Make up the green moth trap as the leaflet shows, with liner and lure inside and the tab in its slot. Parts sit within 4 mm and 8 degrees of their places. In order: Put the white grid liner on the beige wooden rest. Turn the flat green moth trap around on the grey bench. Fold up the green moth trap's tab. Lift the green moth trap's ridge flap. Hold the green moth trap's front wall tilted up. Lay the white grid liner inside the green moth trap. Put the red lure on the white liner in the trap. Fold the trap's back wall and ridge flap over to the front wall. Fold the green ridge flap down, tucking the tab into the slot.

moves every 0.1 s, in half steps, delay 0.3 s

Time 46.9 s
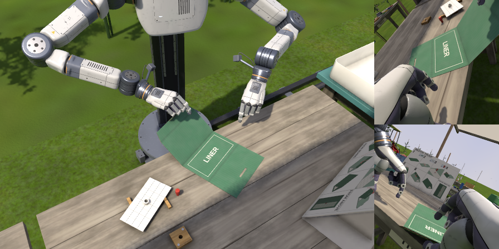C548 R497709455561578487565441451025t515519624i515575625m506543574r490540566l479539560e374660483 L553719463482598497530508595034t515487625i515419626m506457575r490460566l479461560e610683558

L509490476512470524500t500499500i500504500m500500499
L510492478512470524500t500497500
L510494478512470524500t500495499i500506499
L508496479511470522500t501482496i502519495m500500498r500500498l500500498
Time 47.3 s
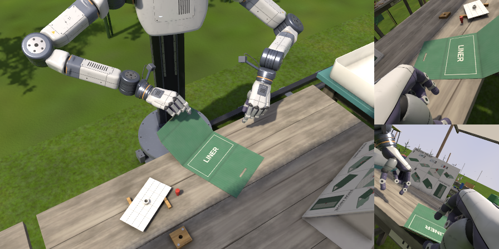C548 R497708455561578486565441451025t515519624i515575625m506543574r490540566l479539560e374660483 L554716458466594500508503600023t515480624i516428625m506457573r490460566l479461559e609686556

L507496477511468522500t500498500i500503499m500500501r500500501l500500501
L508496479512470524500t500504501i499493501r500500501e491508490
L508498479512470524500t499509502e491506492
R499502503 L508496479512470524500
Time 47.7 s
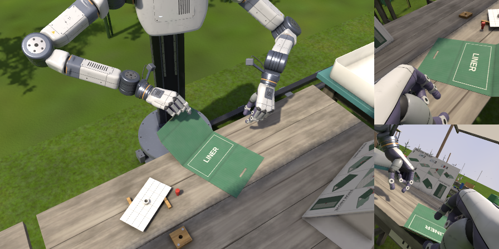C548 R497708455561578486565441451025t515519624i515575625m506543574r490540566l479539560e374660483 L556715453452587498487495599006t516470622i517440623m506457573r490460565l478461558e606688554

R495504506 L506500479512470524500
R490510509503500503500 L506500479512470524500
R483518518504498505500 L508502479513470523500
R478526524504498507500 L508502479513470523500
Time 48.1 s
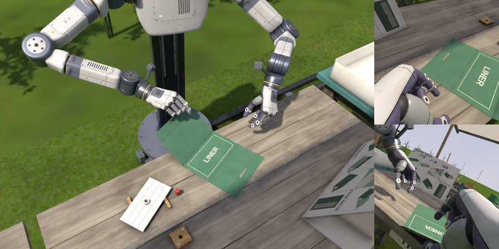C548 R496709455561578487565441451025t515519624i515575625m506543574r490540566l479539560e373660484 L557714449438578494468483593021t515478624i516428625m506457574r490460566l478461560e604690553

R475530527504498507500 L509504481511470522500
R476530524506498506500 L507504481511470522500
R479530519506500506500 L507506481512470524500
R483530514504500505500 L504506480512470524500
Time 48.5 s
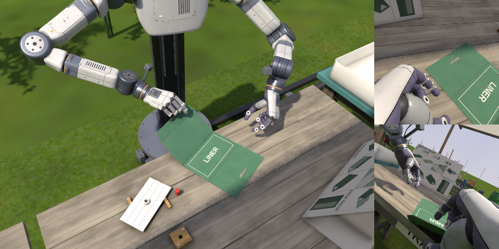C548 R492713459558581489567445451025t515519624i515575625m506543574r490540566l479539560e371659486 L558714444428568486454468583021t515479624i516428625m506457574r490460566l478461560e601693551

R486530509503500503500 L506506479512468524500
R488530508 L506508479512470524500
R490532507501500502500 L506508479512470524500
R492532507 L504508480512470524500
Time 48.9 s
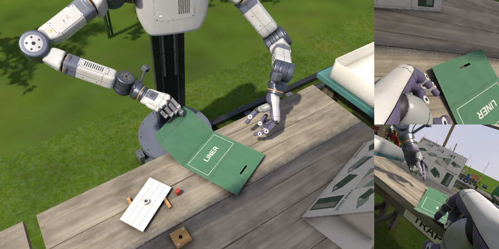C548 R488720463555583492569449449025t515519624i515575625m506543574r490540566l479539560e369661488 L559715440422557475444454568021t515479624i516428625m506457574r490460566l478461560e597697549

R494530506 L505510482511472522500
R493528504 L503510484510476518500
R495520504 L503508489509482514500
R497512503 L500504494505488509500
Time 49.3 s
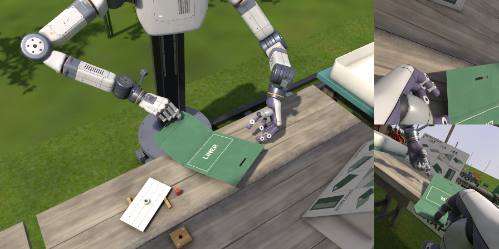C548 R486726464554584492570450449025t515519624i515575625m506543574r490540566l479539560e369665491 L560716435420546462440439552021t515479624i516428625m506457574r490460566l478461560e593700547

L501502497
R500502500
hold
hold
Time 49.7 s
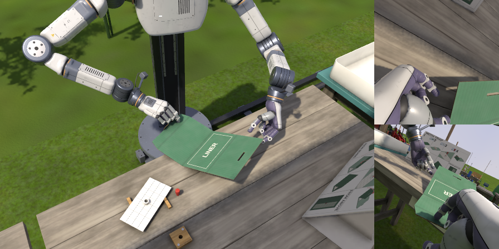C548 R486729465554584492570450449025t515519624i515575625m506543574r490540566l479539560e369667492 L560717434420542457440433544021t515479624i516428625m506457574r490460566l478461560e591701546

L497496499t500495500i499503500
L492492496i499504500
L487486492t500495500
L482484489t500496500i500504500
L480486483t500496500i500505500
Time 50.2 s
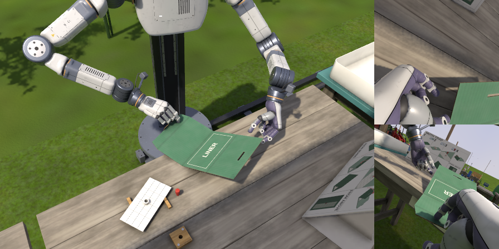C548 R486729464554584492570450449025t515519624i515575625m506543574r490540566l479539560e369667492 L560717433420542457440433544018t515477624i515429625m506457574r490460566l478461560e591701546

L481492481t500496500
L483496478t500496500i500505500
L485498479t500496500i501505500
L490500487i501505500
